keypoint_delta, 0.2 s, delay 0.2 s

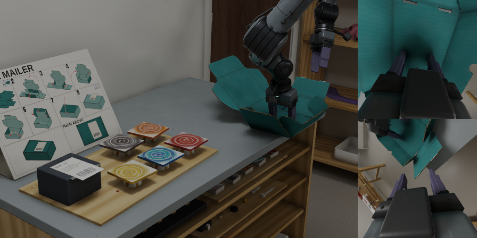R 510 548 1945, -18 84 -51, -20 47 86, 60. L 361 690 1779, 16 97 20, 79 0 -62, 60. Base. Camera 1548, 0 36 93, 100 -1 0

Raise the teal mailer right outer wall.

R451472467567529522481508537 L501507498500500499500500499 B500500500
